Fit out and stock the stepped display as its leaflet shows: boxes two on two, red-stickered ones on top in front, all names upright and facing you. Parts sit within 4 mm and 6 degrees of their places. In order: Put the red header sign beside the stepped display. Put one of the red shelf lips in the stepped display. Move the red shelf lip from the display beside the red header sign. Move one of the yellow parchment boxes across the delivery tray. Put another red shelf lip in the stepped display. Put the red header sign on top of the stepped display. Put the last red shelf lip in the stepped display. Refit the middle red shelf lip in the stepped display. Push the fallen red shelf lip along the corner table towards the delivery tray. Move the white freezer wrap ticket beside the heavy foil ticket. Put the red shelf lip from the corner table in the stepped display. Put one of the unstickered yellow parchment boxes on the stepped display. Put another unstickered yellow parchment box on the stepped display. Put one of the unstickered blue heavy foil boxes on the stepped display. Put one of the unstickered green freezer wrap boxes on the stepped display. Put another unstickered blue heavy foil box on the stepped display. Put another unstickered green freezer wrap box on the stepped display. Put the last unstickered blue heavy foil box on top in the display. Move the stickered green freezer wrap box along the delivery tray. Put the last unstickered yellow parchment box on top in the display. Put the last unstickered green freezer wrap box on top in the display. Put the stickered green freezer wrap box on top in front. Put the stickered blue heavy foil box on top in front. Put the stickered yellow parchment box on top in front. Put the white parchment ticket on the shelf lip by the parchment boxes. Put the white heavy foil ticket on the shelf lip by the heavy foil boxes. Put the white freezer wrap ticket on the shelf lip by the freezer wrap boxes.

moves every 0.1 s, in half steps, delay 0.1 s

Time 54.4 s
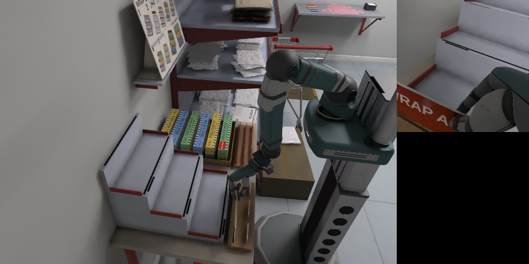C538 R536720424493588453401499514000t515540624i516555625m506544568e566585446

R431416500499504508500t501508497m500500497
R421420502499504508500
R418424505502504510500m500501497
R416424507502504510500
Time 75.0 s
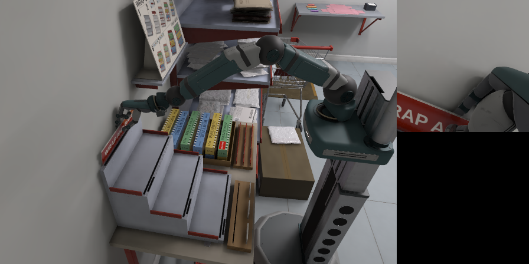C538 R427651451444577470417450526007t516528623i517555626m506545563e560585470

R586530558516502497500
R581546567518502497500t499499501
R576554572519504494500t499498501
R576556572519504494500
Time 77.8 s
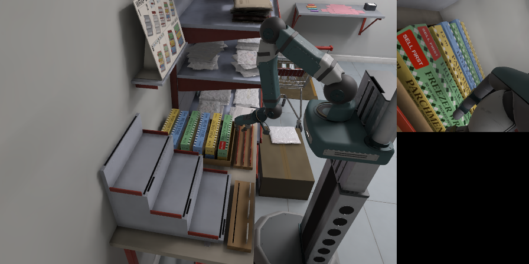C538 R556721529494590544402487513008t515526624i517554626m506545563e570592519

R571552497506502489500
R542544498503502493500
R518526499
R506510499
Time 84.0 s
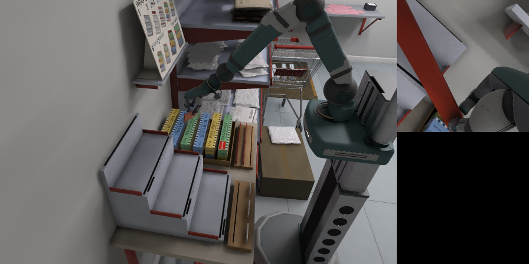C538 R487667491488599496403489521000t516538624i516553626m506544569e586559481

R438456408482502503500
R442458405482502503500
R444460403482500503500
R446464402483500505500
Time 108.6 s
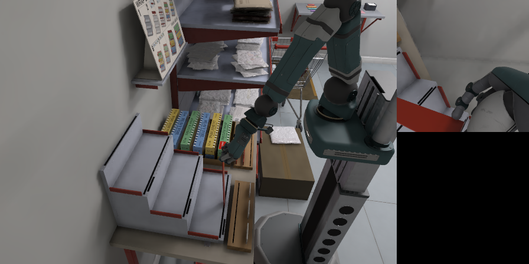C538 R518669425443576531470516406029t518500626i523544615m507544574e602552460

Rt509502501i496493496
Rt506501500i496493495
Rt502497499i496492494
Rt496489496i496492493
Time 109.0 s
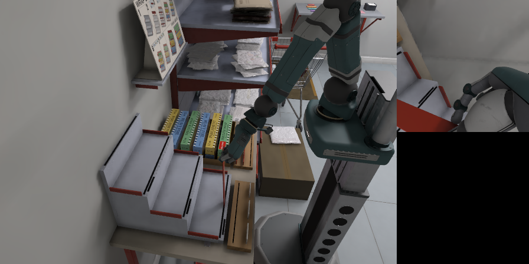C538 R518669425443576531471517406029t529497626i520538612m507544574e601552460

hold
hold
Rt492505502i504508506
Rt493506503i504508507
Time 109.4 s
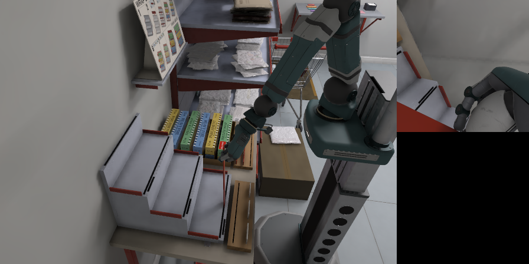C538 R518669425443576531471516406036t524487622i516532607m507544574e601552460

Rt496505502i504508507
Rt496504501i501503502
R500500500502500498500t500501500i500499499
R498504498507500482500t501501500i499498498
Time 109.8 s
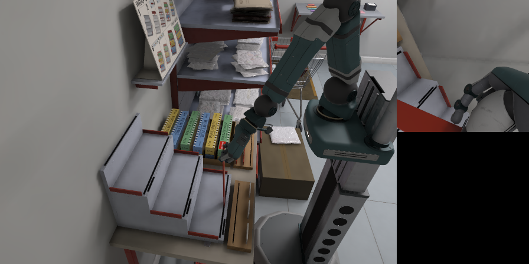C538 R518669425443576531471517406035t519493625i521541614m507544574e601552460

R495508495512502467500t500501500i499498498
R493508497510508468500i499498498
R492504499502510479500t499501500
R496500501500508490500i499498499
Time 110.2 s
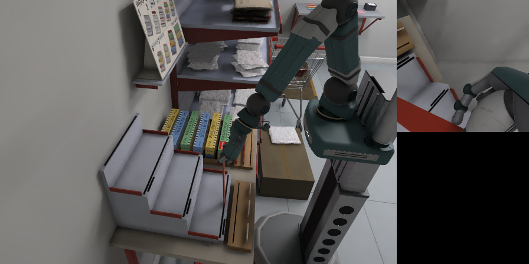C538 R518671425459583538471528408035t520492624i520539612m507544574e599554459

Rt499501501
R498500500500500500500
hold
Rt499501500i500499500
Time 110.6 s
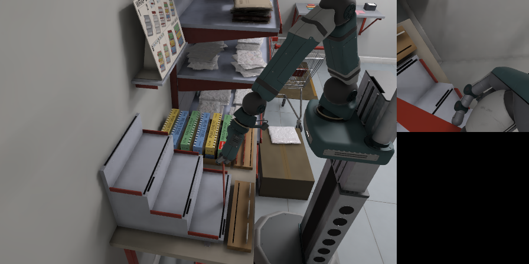C538 R518671425462584539470528409036t520490624i519538612m507544574e598554459

Rt497499500i501500500
Rt498501500
Rt497507502
hold
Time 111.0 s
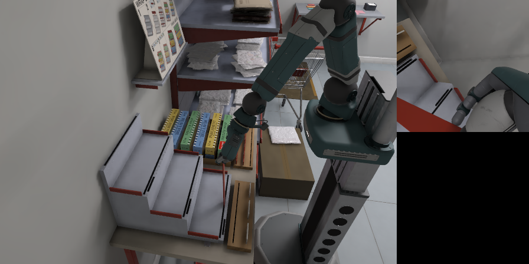C538 R517671425462584539470528409037t520489624i520538612m507544574e598554459

hold
hold
Ri500498499
hold
hold
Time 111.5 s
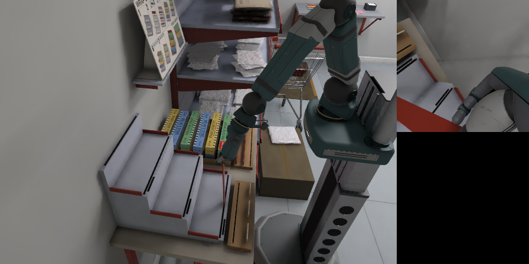C538 R518671425462584539470528409035t519492624i520539612m507544574e598554459

Ri500497498
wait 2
R510500500i500498498
R519500503i500497498
R523498504500500498500i500497497
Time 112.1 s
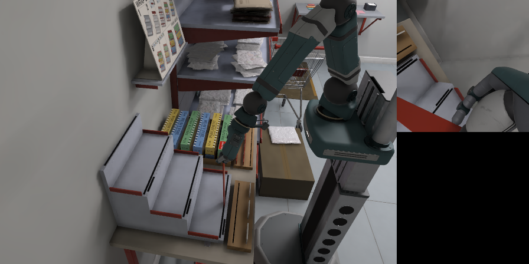C538 R519671426462584539470528409034t519492624i520539612m507544574e600553460

R523498504i499496497
R514498501i500499500
Ri500501501
Ri500502502
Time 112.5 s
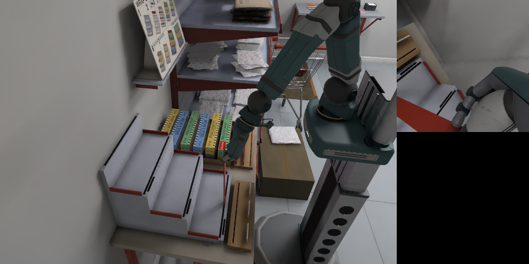C538 R522670426462584538470528409029t517496626i520536611m507544574e601552460

hold
Rt500498499
Rt500501499
Rt501507501
Rt501512501
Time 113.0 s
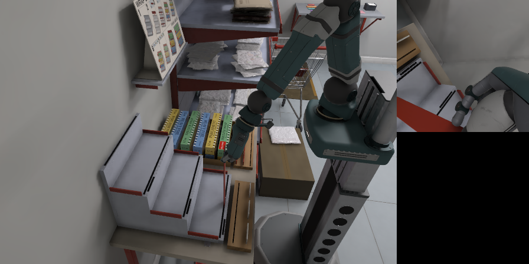C538 R522670426462584538470528409029t517497625i520537612m507544574e601552460

Rt502513501
Rt501510500
Rt501509499
Rt501509498
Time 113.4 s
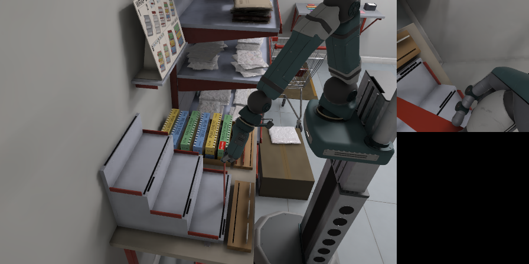C538 R522670426462584538470528409014t519511626i520537612m507544574e601552460

hold
hold
Rt499488500i501503503
Rt501492502
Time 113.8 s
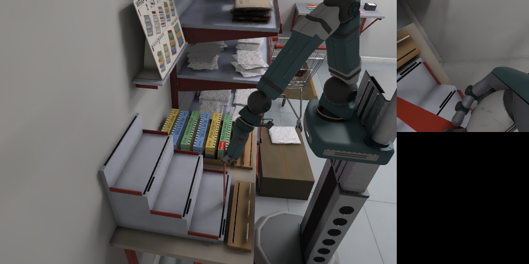C538 R522670426462584538470528409007t520518624i520538612m507544574e601552460

Ri501503503
Rt501496501i500502502
Rt500493500i500502502
Rt500492500i500502502
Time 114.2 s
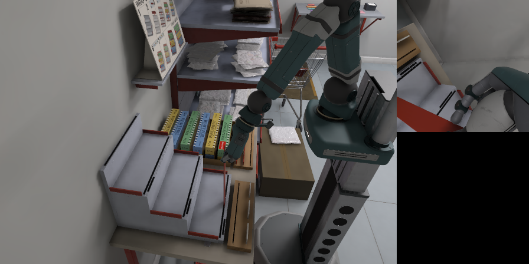C538 R522670426462584538470528409019t521508626i520541616m507544574e601552460

Rt500492500
Rt499493500
Rt499492499
Rt499491498
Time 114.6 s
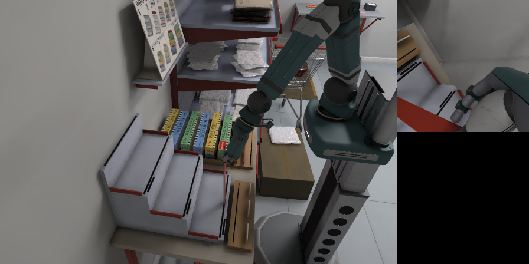C538 R522670426462584538470528409031t520498626i521543617m507544574e601552460

hold
hold
Rt502494498i499497497
hold
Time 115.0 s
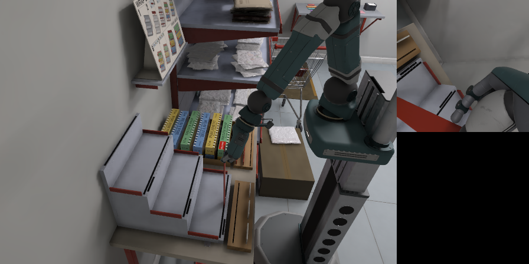C538 R522670426462584538470528409038t519490624i520543617m507544574e601552460

hold
hold
hold
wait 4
R502496498494498513500
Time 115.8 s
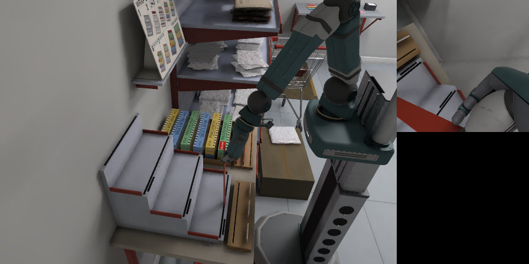C538 R522670426462584538470528409041t521486622i520540615m507544574e601552460

R501492496491494526500
R501490496488492533500
R499490494490494532500
R497494494491494526500
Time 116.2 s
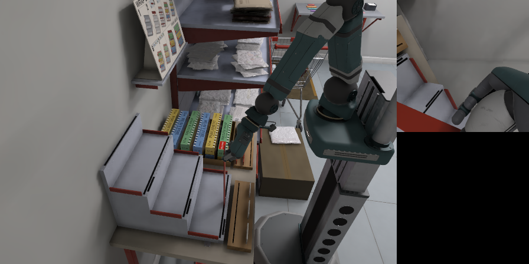C538 R521668425444577530469515406041t521486622i520540615m507544574e604551461

R493498497494496521500
R488504502498498513500
R487506504499500506500
R490504502501500504500
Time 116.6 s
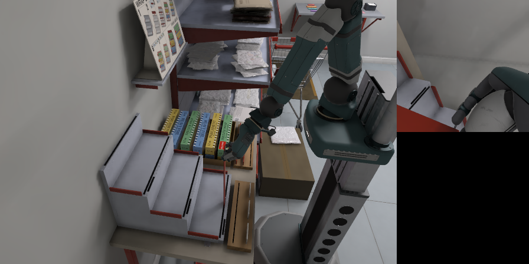C538 R519668425436572527470509405041t521486622i520540615m507544574e602552460

hold
hold
hold
Rt498510502i500498497
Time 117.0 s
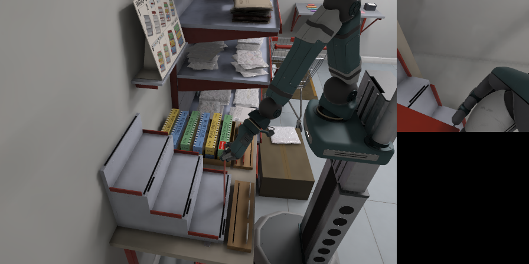C538 R519668425435571527470509405041t521486622i520540615m507544574e602552460

Rt498518504
Rt498518503i500498497
Rt499521501i500497496
Rt498523501i499494495
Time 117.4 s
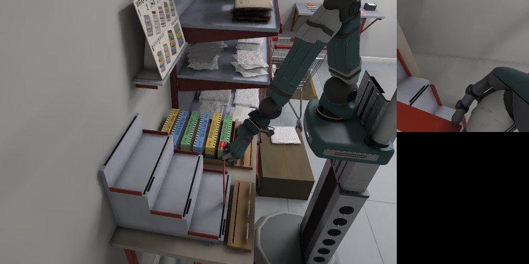C538 R519668425435571527470509405029t519498625i520542613m507544574e602552460

Rt499526500i500491493
Rt499526499i500491493
hold
Rt502524499i500491493
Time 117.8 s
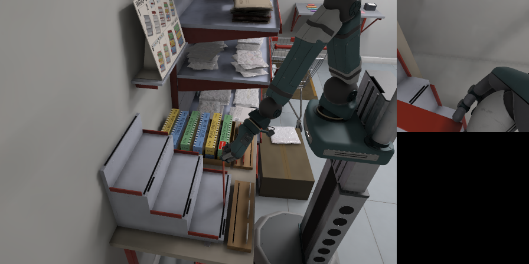C538 R519668425435571527470509405026t517503625i520545614m507544574e602552460

hold
R498502502
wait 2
R498504502
Re484494493
Re475486488
Re471484487
Re471484487
Re471484487
Re471484487
Re471484487
Re471484487
Re471484487
Re471484487
Re471484487
Re471484487
Re471484487
Re471484487
R498504500e482490491
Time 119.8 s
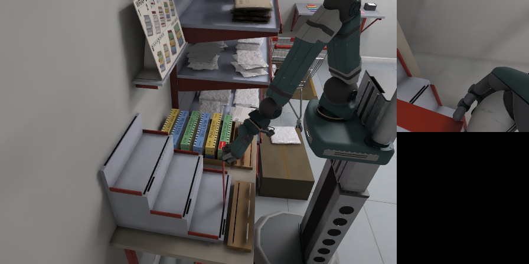C538 R519668425435571527470509405026t518503625i520546614m507544574e602552460

Re471484487
Re478488490
Re489494496
R500502502e489494496
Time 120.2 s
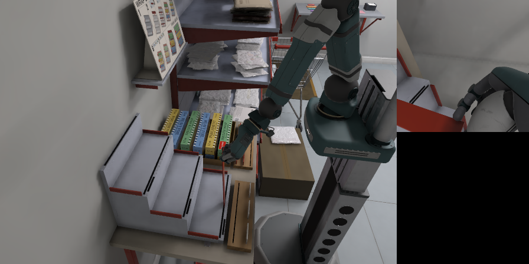C538 R519669425435571527470509405026t517504625i520546614m507544574e600551459

R500500500500500500500
hold
hold
hold
